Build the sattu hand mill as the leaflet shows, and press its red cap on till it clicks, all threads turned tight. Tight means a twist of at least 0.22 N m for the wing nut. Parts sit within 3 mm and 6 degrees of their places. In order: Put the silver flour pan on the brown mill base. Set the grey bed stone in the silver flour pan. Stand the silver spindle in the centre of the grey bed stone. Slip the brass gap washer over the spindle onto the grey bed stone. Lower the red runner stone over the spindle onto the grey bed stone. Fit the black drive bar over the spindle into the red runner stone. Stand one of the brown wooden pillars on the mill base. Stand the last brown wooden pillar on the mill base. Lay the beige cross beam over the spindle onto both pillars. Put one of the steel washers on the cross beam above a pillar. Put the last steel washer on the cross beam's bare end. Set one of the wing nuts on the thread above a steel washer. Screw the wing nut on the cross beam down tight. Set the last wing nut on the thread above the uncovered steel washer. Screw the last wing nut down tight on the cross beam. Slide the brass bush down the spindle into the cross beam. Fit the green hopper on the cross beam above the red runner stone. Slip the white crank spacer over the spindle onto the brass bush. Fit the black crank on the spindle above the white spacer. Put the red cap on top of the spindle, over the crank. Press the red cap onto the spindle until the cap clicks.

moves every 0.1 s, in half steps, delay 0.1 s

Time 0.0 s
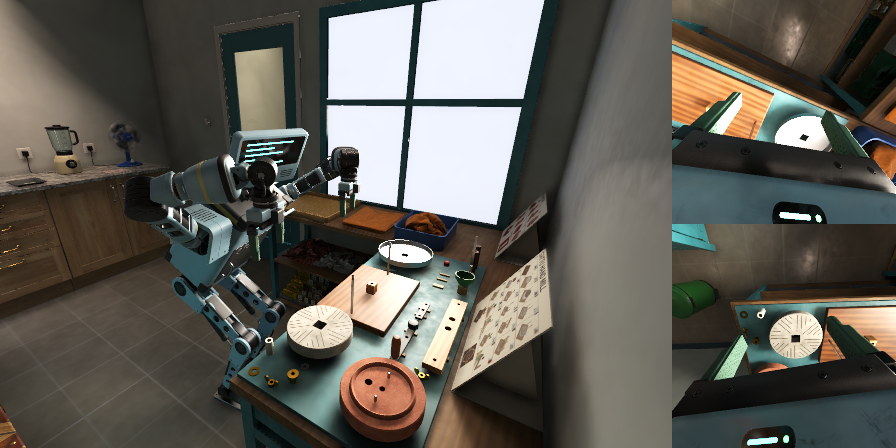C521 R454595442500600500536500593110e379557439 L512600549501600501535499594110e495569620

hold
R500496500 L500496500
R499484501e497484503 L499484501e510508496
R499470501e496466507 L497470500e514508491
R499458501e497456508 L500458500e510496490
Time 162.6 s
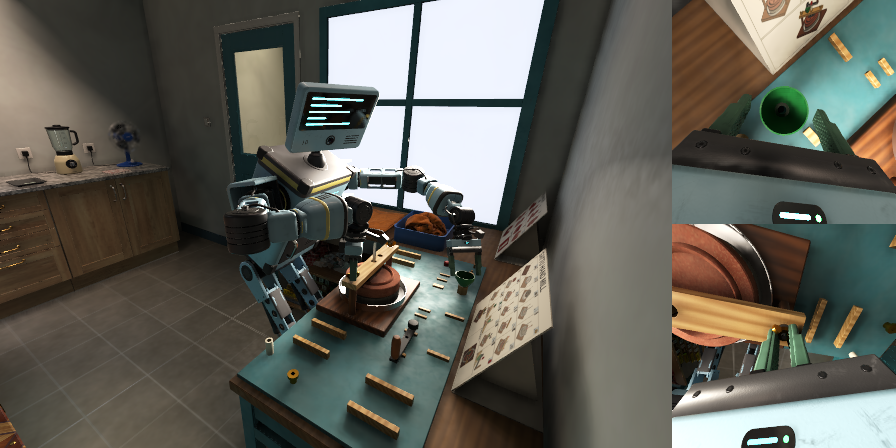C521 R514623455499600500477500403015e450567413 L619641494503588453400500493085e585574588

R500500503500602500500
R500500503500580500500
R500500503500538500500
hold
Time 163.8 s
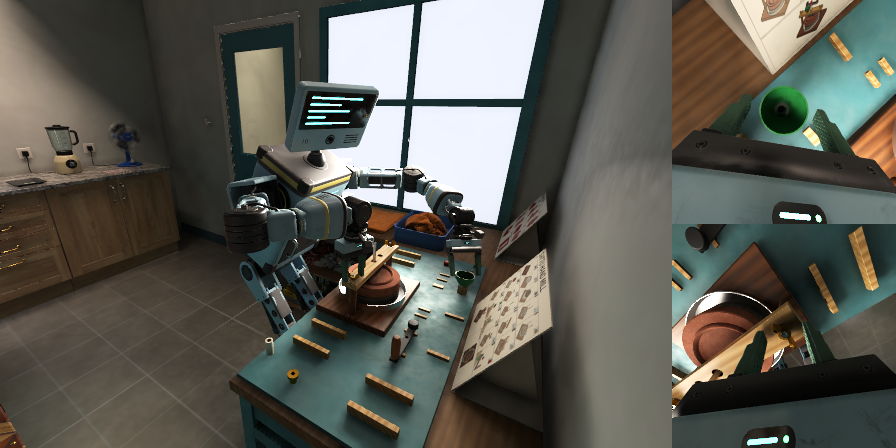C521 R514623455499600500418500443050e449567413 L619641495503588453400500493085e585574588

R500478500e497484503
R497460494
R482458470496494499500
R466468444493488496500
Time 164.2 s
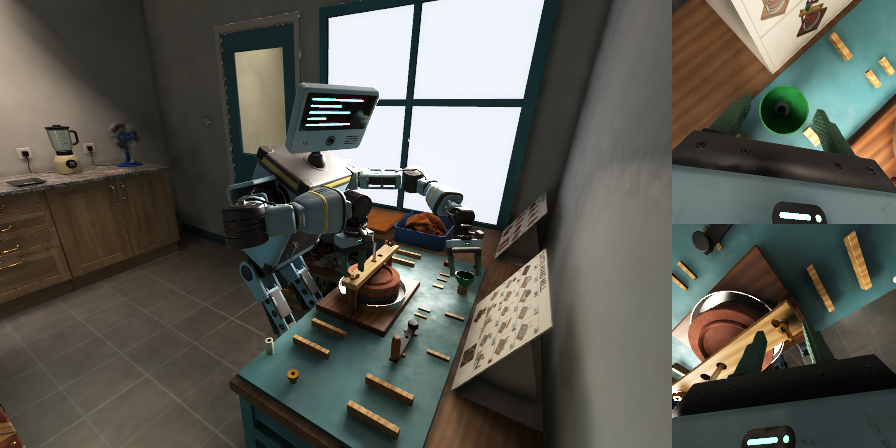C521 R513618454500600500418500443050e448564413 L619641495503588453400500493085e586574588

R453492428494486494500
R449514421494486494500
R449528418493488496500e405526502
R449534421493488496500
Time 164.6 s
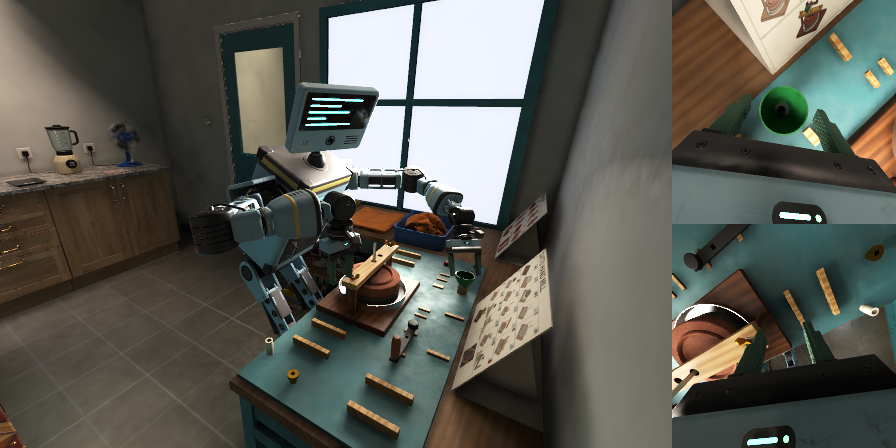C521 R503617438504600496424500435050e431567412 L619641494503588453400500493085e586574588

R450536422491486494500
R449538421491486494500
R450538422493486493500
R452540424494486494500
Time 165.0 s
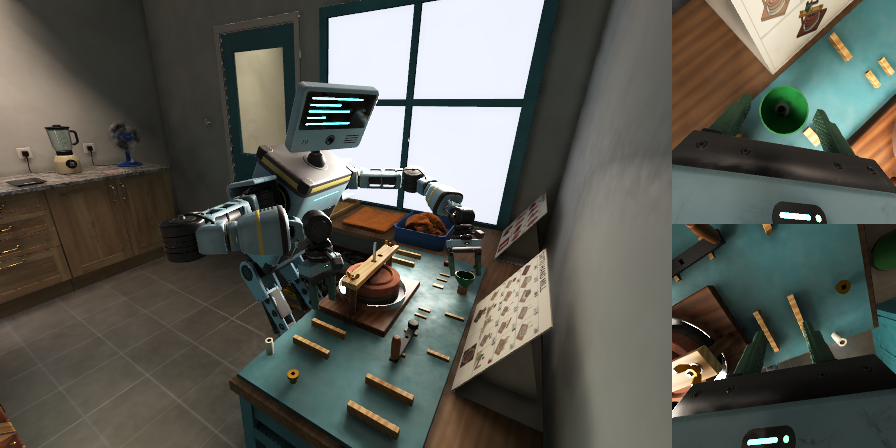C521 R492625420510599491432500427050e412574415 L619641495503588453400500493085e585574588

R452542424494486494500
R453546425493486493500
R455552429494488492500
R459558436496488493500
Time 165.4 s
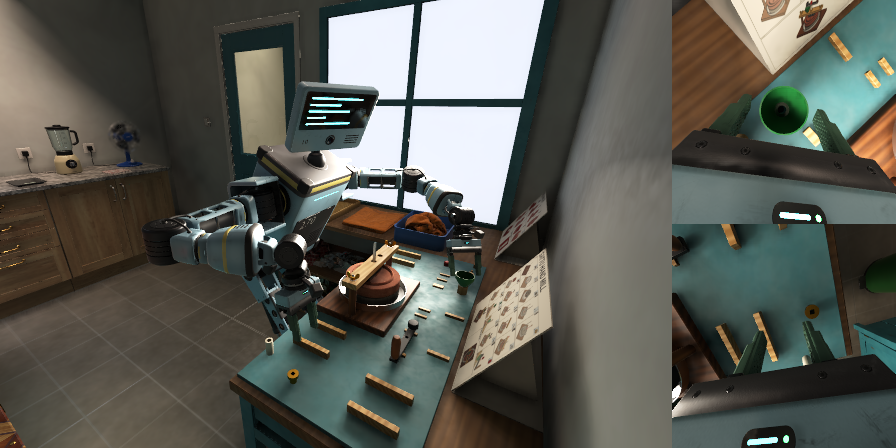C521 R481635404516598488440500420050e397578421 L619641495503588453400500493085e585574588

R470564451494488494500
R483564469494490494500
R491556486
R497540497
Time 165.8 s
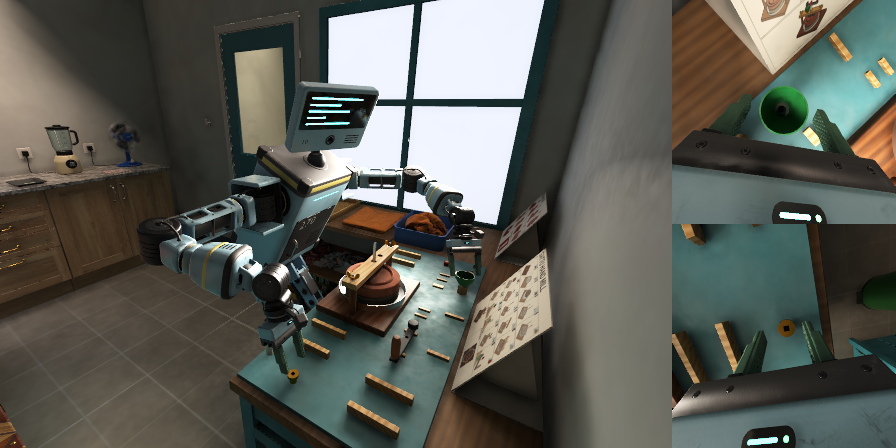C521 R475649394521597487446500416050e392580424 L619641495503588453400500493085e585574588

R500522500
R500506500500500500500
hold
hold
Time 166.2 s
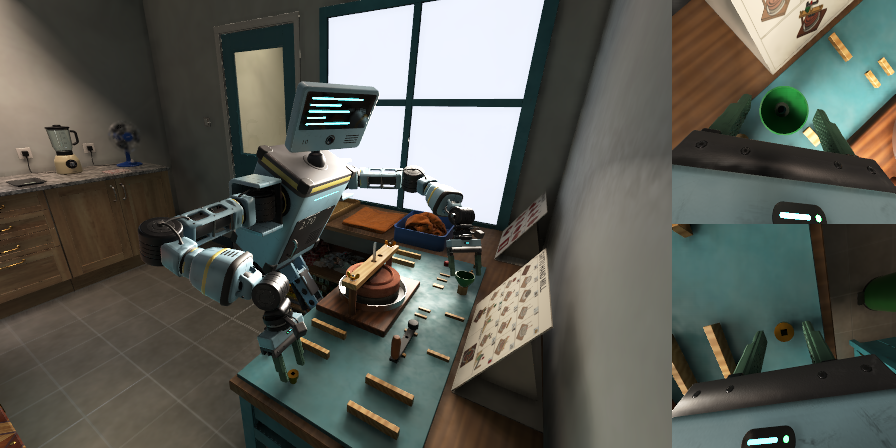C521 R475654394521597487446500416050e392580424 L619641495503588453400500493085e585574588

R501512501
R503522500500500500460
R501516499500500500460
R500504500500500500460
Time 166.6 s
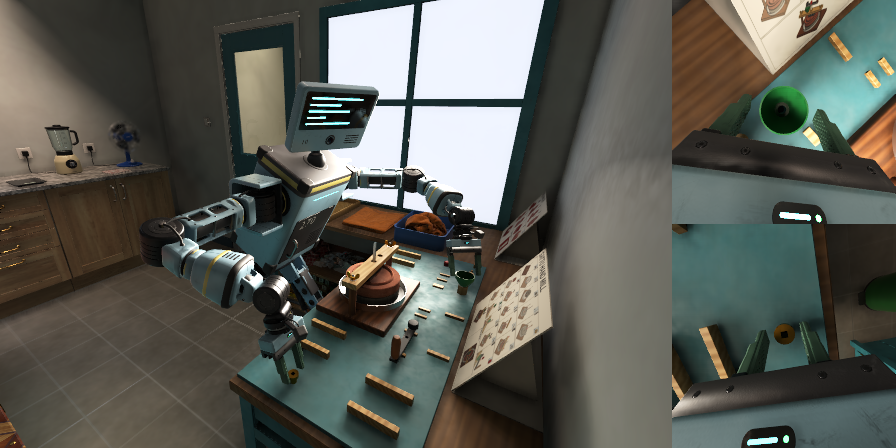C521 R475656394521597487446500416036e393580423 L619641495503588453400500493085e585574588

R499500501500500500471
R500496500
R501476501e494504506
R504454504e492504509
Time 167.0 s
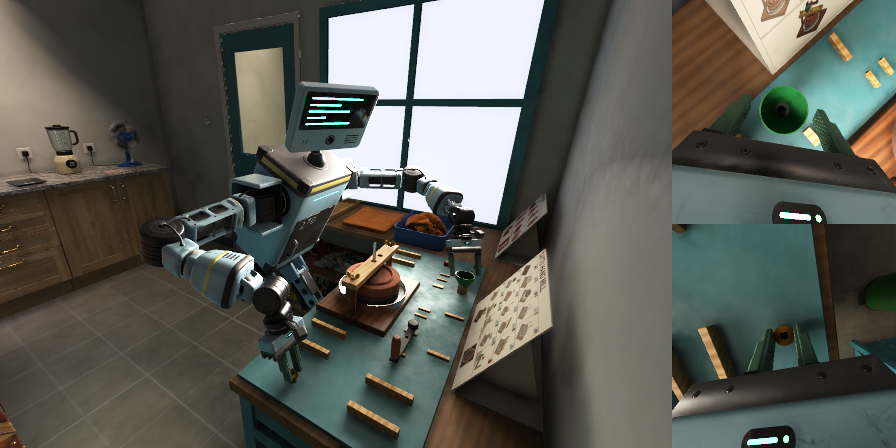C521 R475656394521597487446500416026e393580423 L619641494503588453400500493085e585574588

R510432516500498500500e493500507
R518418530e499498501
R530422547500498500500
R538428558
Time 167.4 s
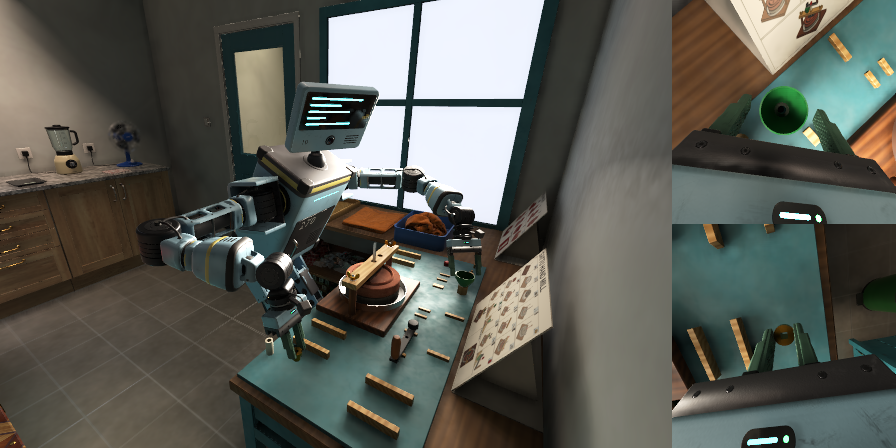C521 R478640399522597487447500415026e391580424 L619641495503588453400500493085e585574588

R544436566500498500500
R545444571501496501500
R548450573
R551456576501498499500
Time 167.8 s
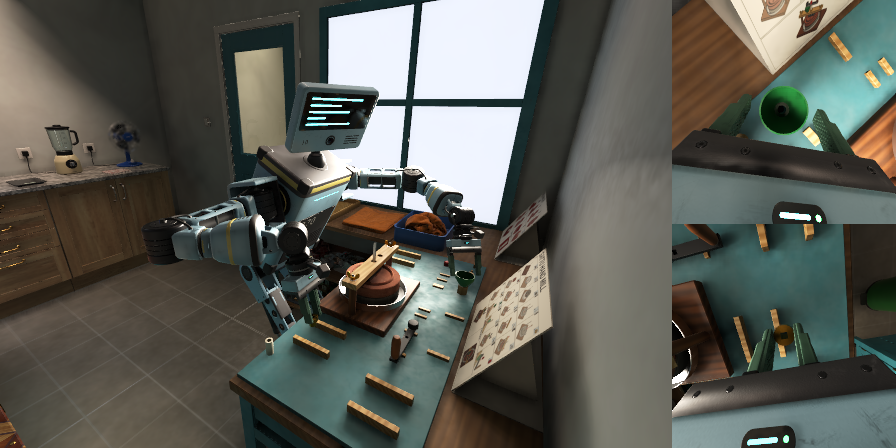C521 R488626414522597487449500414026e398578421 L619641495503588453400500493085e585574588

R551458579
R551460579500498500500e572468476 Le500500500
R551460579500496500500e579458480
R553458578e585460483
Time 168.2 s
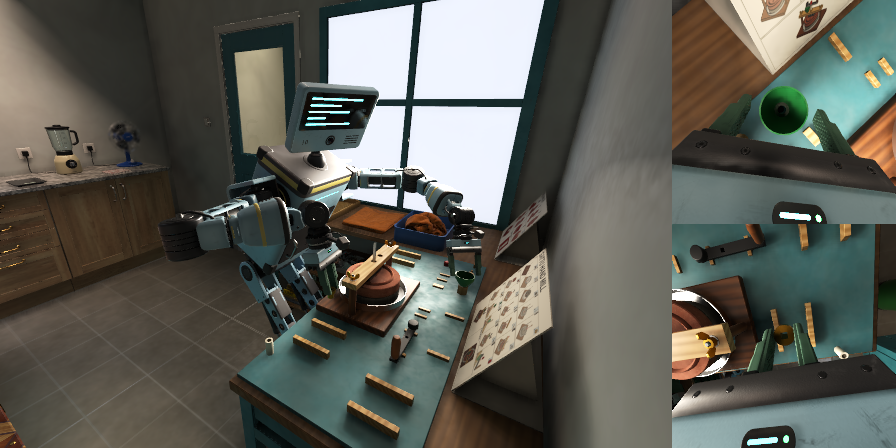C521 R499617431522597487450500413026e412573415 L619641494503588453400500493085e585574588

R550460578e590464488
R550460578501498501500e590458494
R551460579500496500500
R551460579
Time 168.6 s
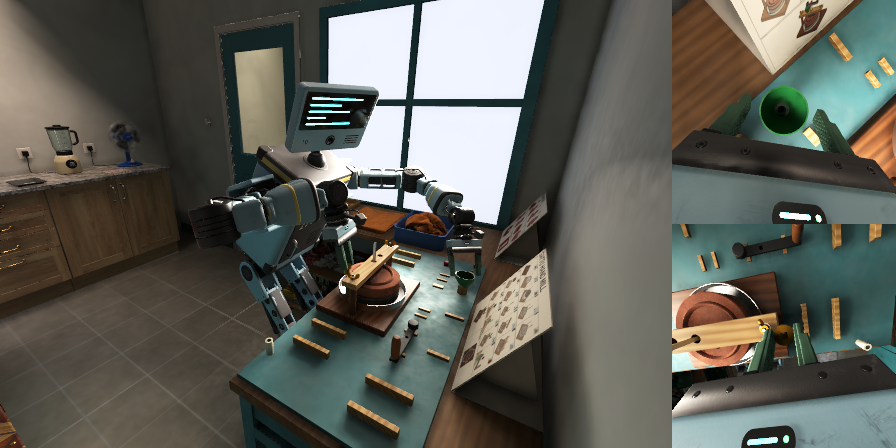C521 R510608449522597488452500412026e432564413 L619642494503588453400500493085e585574588

R551460579501498499500
R553460578e592454527
R551464579500498500500e592452535
R553468580500496500500e591458542
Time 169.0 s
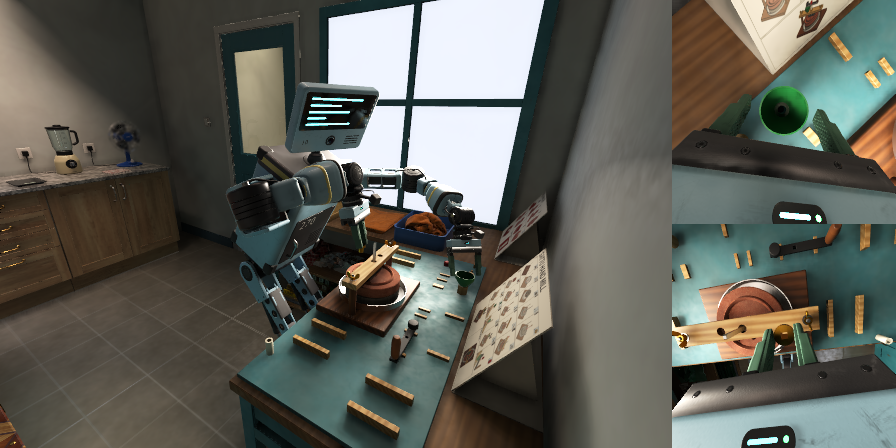C521 R522599466522597488453500412026e453554417 L619641494503588453400500493085e585574588

R553480580e588470545
R548494576e579478545
R534512554501498499500e555492532
R518528527
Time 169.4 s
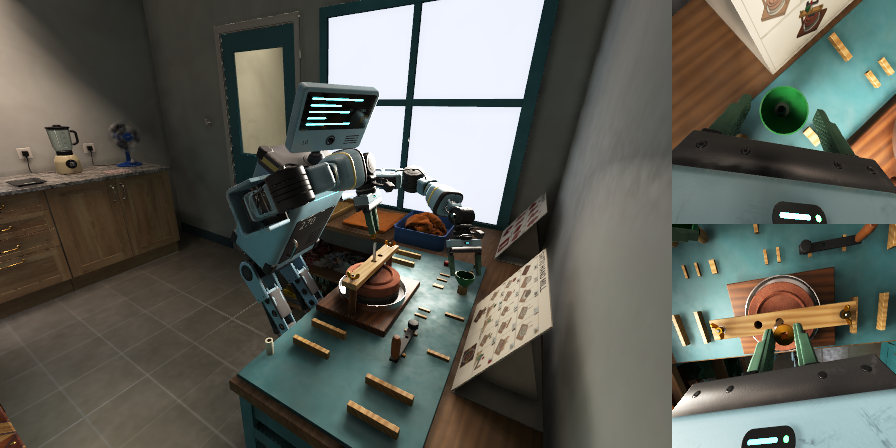C521 R533596483522597488454500411026e473546427 L619641495503588453400500493085e585574588

R507522510
R501508501
hold
hold
R499500499499506501500
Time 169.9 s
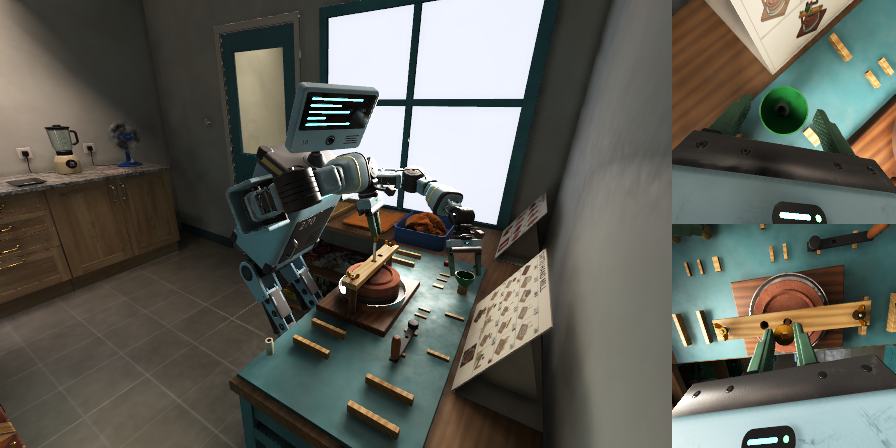C521 R534600486523597489455500411026e477547429 L619641494503588453400500493085e585574588

R497500500499512501500
hold
R500502500
R500506500
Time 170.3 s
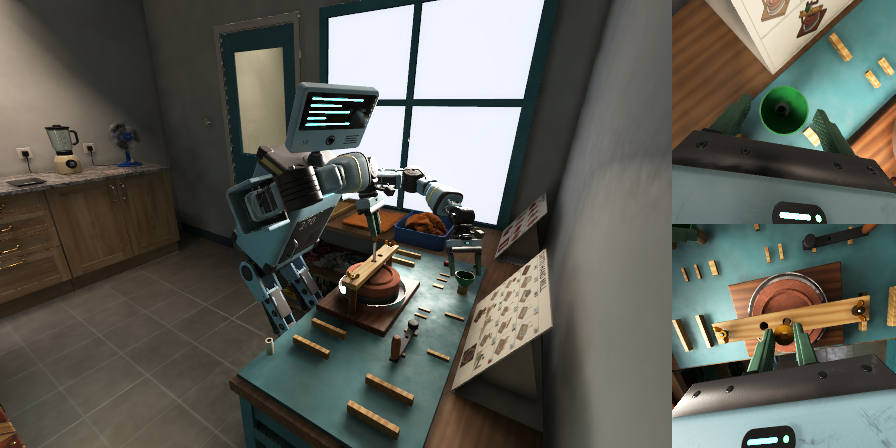C521 R534600486521597487450500413026e478547429 L619641495503588453400500493085e586574588

R500510500
R500512500
R500510500
R500506500
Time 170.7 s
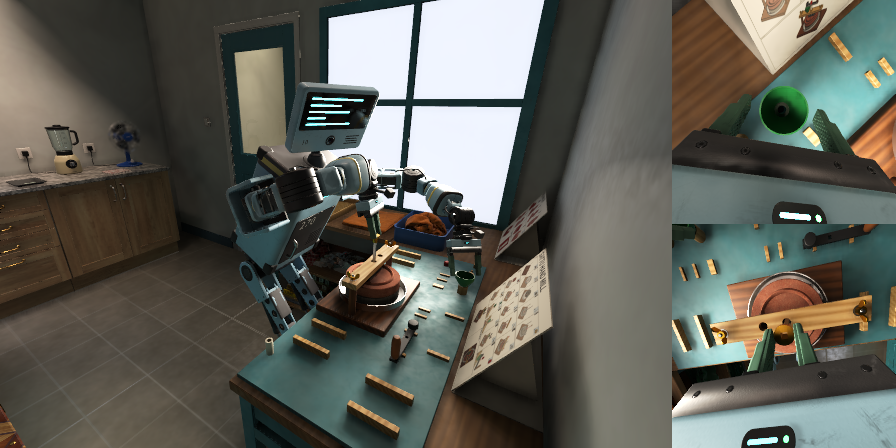C521 R534602486521597487450500413026e478548429 L619641495503588453400500493085e586574588

hold
hold
hold
R500522500 L500510500
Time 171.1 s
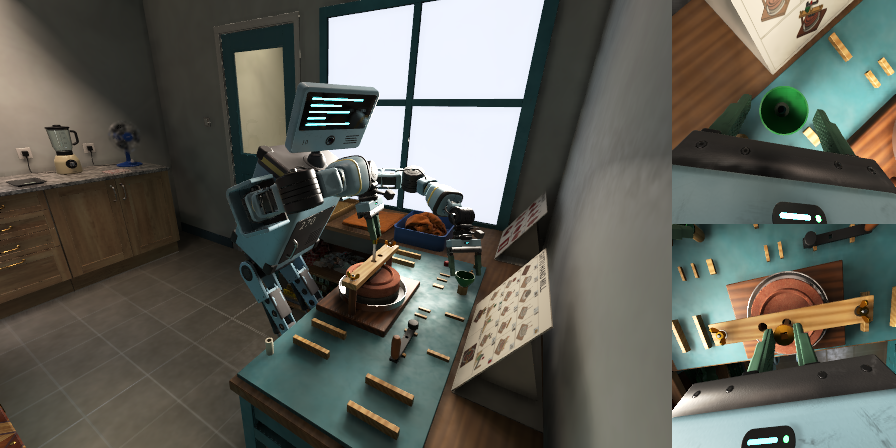C521 R534603486521597487450500413026e478548429 L619641495503588453400500493085e586574588

R499544499 L497520500500502500474
R500556500500498500500 L497518500
R500556500 L500504500500500500500
R499546501e507516499
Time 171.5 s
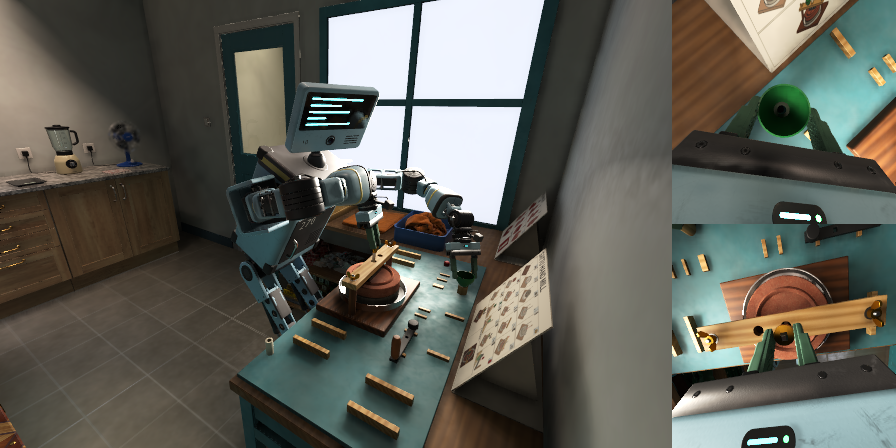C521 R534612486521597487451499413026e480552428 L619644494503588453400500494062e586576588

R500534500
R500528500
R500526500
R500514500
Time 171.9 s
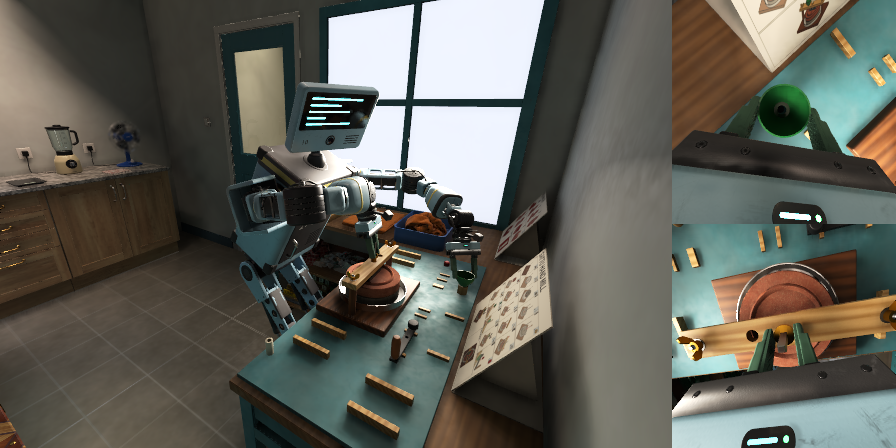C521 R534620486522597487451500413026e481556428 L619644495503588453400500494062e585576588

hold
hold
R497508500500500500511
hold
R500506500501500501500
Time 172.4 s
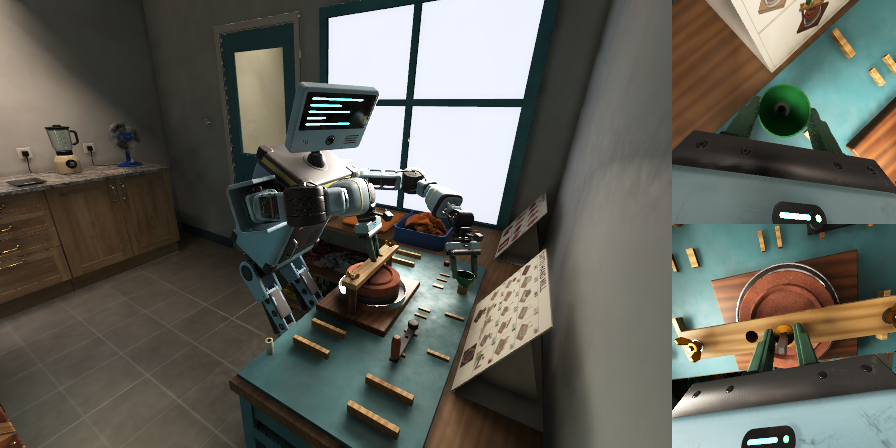C521 R534621486523597487451500413027e481557428 L619644495503588453400500494062e586576588

hold
R500496500
R503484497
R507472496
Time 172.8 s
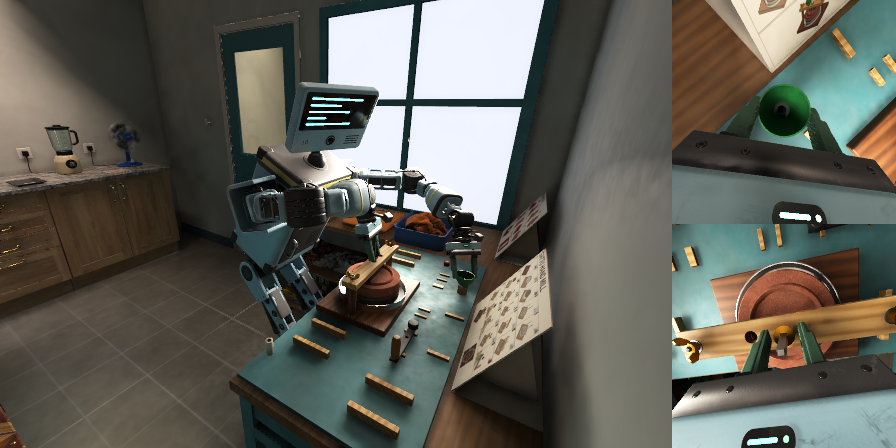C521 R534621486522597488451500413037e481557427 L619644495503588453400500494062e586576588

R506480497
hold
hold
R501500499500500500478
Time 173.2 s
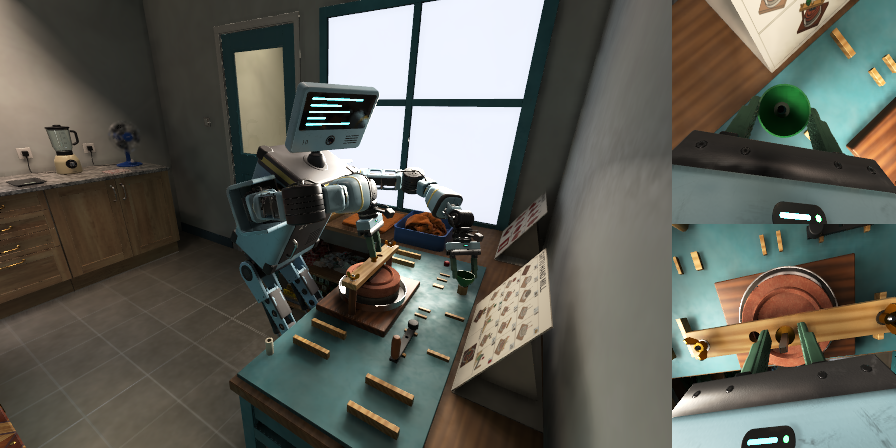C521 R535618485522597488451500413037e481556428 L619644495503588453400500494062e585576588

hold
R500500500
hold
R499502501
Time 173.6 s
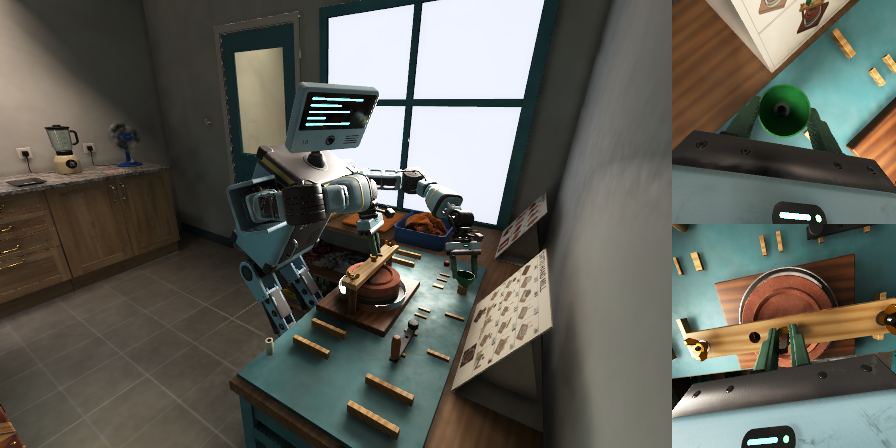C521 R535617485522597488451500413015e481556428 L619644495503588453400500494062e586576588

R500512500
R500522500
R500526500
R500534500
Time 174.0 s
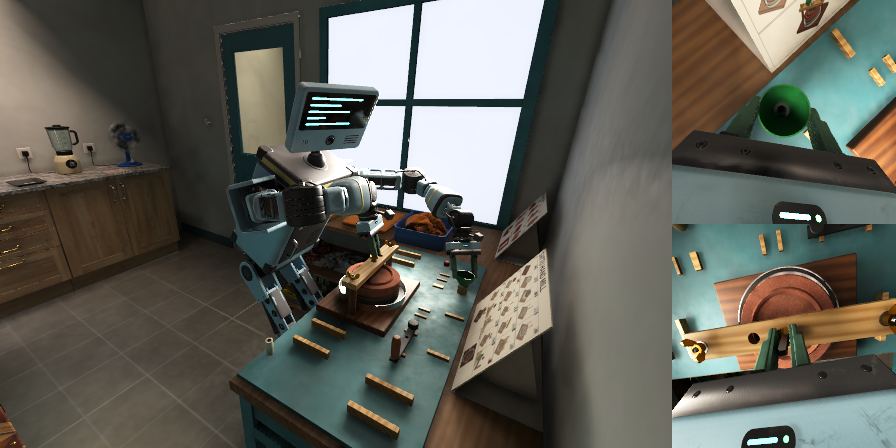C521 R535619485522597487451500413015e481557427 L619644495503588453400500494062e586576588

R500540500 L501502499
R500544500
R501536499
hold
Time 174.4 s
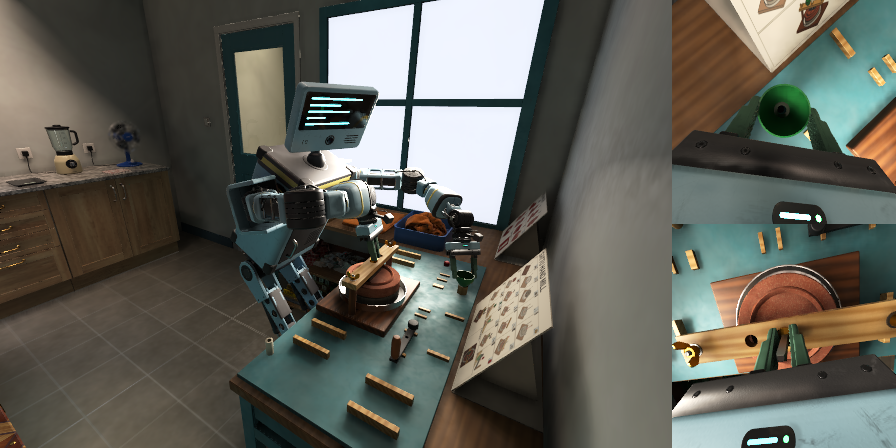C521 R535622485523596487451500413015e482559427 L619644495503588453400500494062e585576588

hold
R500510500 L501478499
R500484500e497486503 L500452500
R500450500e490466504 L489428500
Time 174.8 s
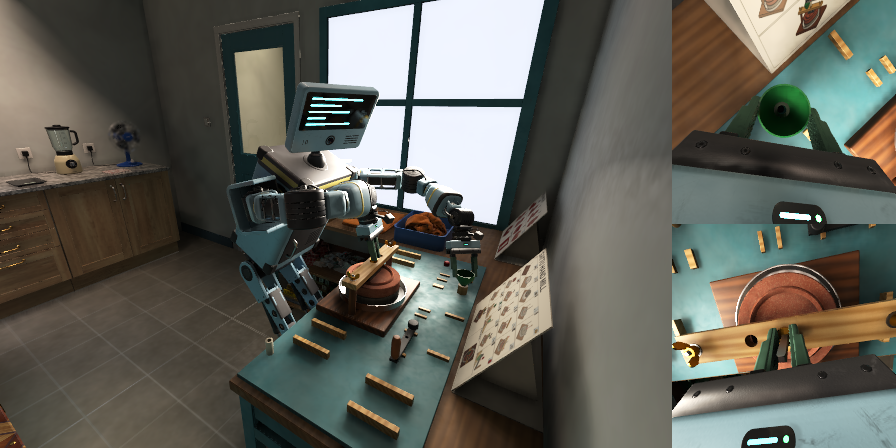C521 R535622485522597487451500413015e482559427 L619641494503588453400500494062e586575588

R499422499500500500503 L470418502500502500500
R490416493500494500503 L448422502500504500500
R480424483500484500503 L426436500
R459454465500476500500 L414448502500504500500e492446523
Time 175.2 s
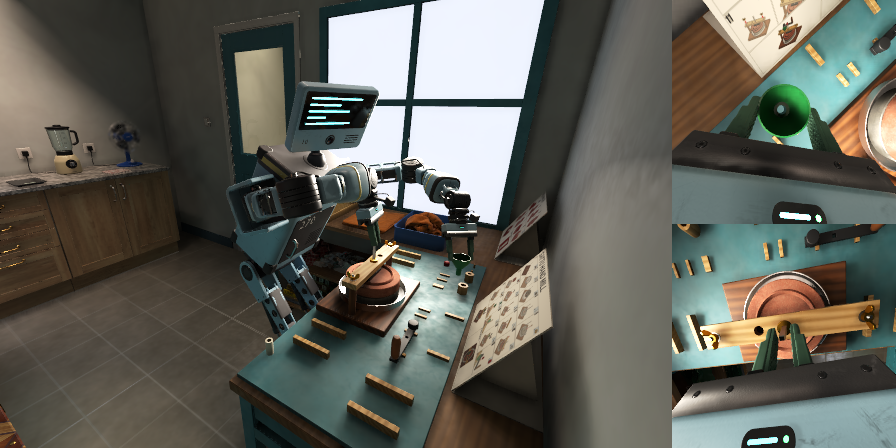C521 R534606484522597488454500411021e478551428 L610624495503588453400500495062e585565592

R438488446500468500504 L408454502e489446517
R428510439500464500500 L405458502501504501500e487452513
R428522439500464500503 L405460502501504501500
R429528441500466500500 L405464502500504500500
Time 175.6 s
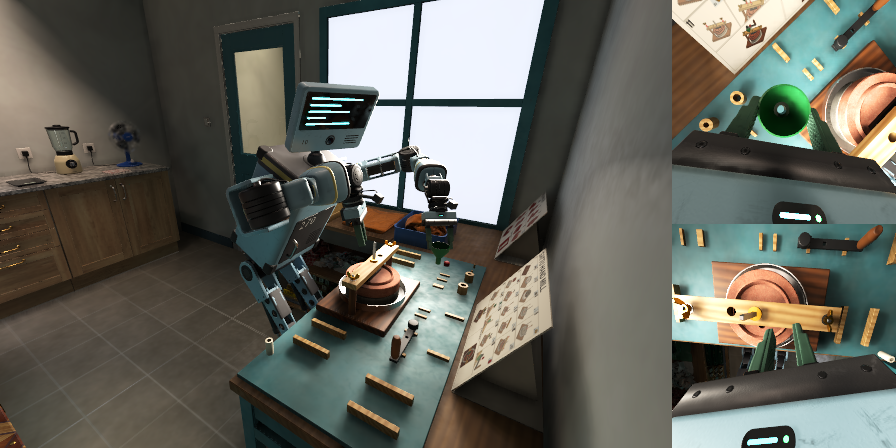C521 R520604472525597494477500403028e459554418 L590615495502589454400501498062e583553596

R431530442500466500504e380546476 L405464502
R431532442499464501500e378540489 L404464503500504500500
R429532441499464501503 L402466502
R431532442501466501500 L402470502501504501500
